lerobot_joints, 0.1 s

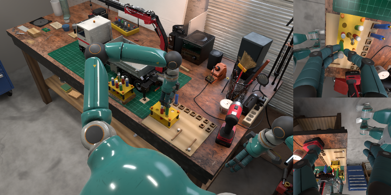R joints 118 100 -62 134 124 -78 -109, 360 -191 989, 4 33 -94, -99 12 0, 110, tips 0 -64 146, 12 63 147, -12 63 147. L joints 145 73 -100 110 -63 85 61, 466 172 972, -1 1 -100, 100 -2 -1, 6, tips 0 12 146, 12 -12 146, -12 -11 147. Torso joints 367. Base. Camera -227 -184 1735, 60 41 -69, 57 -82 0
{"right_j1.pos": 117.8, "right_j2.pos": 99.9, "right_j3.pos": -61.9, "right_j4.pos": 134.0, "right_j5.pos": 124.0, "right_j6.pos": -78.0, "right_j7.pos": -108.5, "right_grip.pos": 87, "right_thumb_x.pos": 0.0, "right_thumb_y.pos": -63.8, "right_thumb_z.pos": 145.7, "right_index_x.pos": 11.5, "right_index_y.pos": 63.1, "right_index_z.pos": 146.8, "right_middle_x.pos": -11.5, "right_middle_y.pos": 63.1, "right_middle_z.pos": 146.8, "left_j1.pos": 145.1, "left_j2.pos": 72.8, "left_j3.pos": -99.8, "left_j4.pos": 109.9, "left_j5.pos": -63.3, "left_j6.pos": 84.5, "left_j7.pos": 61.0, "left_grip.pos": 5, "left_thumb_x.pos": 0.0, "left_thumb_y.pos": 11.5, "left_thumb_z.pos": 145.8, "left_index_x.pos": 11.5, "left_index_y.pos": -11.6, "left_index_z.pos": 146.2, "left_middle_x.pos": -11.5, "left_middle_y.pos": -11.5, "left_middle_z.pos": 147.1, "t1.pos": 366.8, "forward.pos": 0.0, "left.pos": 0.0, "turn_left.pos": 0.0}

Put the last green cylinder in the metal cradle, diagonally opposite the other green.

{"right_j1.pos": 117.7, "right_j2.pos": 99.9, "right_j3.pos": -62.0, "right_j4.pos": 134.0, "right_j5.pos": 123.9, "right_j6.pos": -78.0, "right_j7.pos": -108.5, "right_grip.pos": 87, "right_thumb_x.pos": 0.0, "right_thumb_y.pos": -64.0, "right_thumb_z.pos": 145.7, "right_index_x.pos": 11.5, "right_index_y.pos": 62.6, "right_index_z.pos": 147.2, "right_middle_x.pos": -11.5, "right_middle_y.pos": 62.6, "right_middle_z.pos": 147.2, "left_j1.pos": 145.3, "left_j2.pos": 72.7, "left_j3.pos": -101.4, "left_j4.pos": 110.6, "left_j5.pos": -63.5, "left_j6.pos": 83.1, "left_j7.pos": 61.0, "left_grip.pos": 0, "left_thumb_x.pos": 0.0, "left_thumb_y.pos": 7.2, "left_thumb_z.pos": 144.2, "left_index_x.pos": 11.5, "left_index_y.pos": -8.8, "left_index_z.pos": 144.8, "left_middle_x.pos": -11.5, "left_middle_y.pos": -6.9, "left_middle_z.pos": 145.2, "t1.pos": 367.1, "forward.pos": 0.0, "left.pos": 0.0, "turn_left.pos": 0.0}
